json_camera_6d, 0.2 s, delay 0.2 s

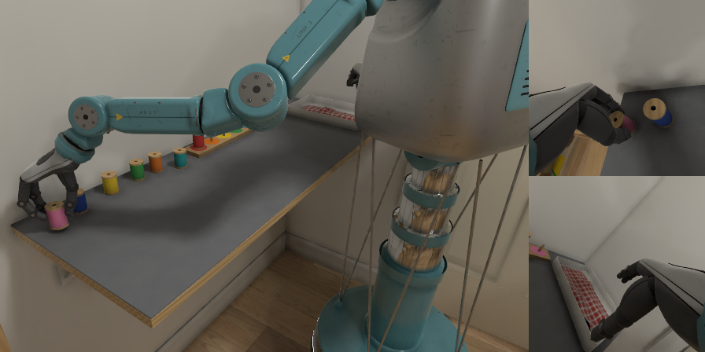R 281 -261 1201, -6 52 85, -4 -86 52, 96, tips 16 -12 123, 21 106 124, 4 106 125. L -402 66 744, -5 88 46, 98 -4 20, 27, tips 15 -23 125, 22 -64 127, 4 -66 125. Base. Camera 461, 3 -88 -47
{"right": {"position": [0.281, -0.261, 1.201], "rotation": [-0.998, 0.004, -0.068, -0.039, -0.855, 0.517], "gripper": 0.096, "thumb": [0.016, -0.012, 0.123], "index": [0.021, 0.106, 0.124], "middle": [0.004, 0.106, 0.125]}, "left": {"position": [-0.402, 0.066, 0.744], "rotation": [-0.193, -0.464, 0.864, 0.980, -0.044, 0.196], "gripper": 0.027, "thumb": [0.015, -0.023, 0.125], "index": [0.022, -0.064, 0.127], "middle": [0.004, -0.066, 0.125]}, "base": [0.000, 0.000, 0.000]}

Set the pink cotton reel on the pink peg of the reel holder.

{"right": {"position": [0.281, -0.261, 1.201], "rotation": [-0.998, 0.004, -0.068, -0.039, -0.855, 0.517], "gripper": 0.096, "thumb": [0.016, -0.012, 0.123], "index": [0.021, 0.106, 0.125], "middle": [0.004, 0.106, 0.125]}, "left": {"position": [-0.389, 0.012, 0.733], "rotation": [-0.193, -0.464, 0.864, 0.980, -0.043, 0.196], "gripper": 0.012, "thumb": [0.016, -0.033, 0.123], "index": [0.021, -0.058, 0.125], "middle": [0.004, -0.065, 0.125]}, "base": [0.000, 0.000, 0.000]}
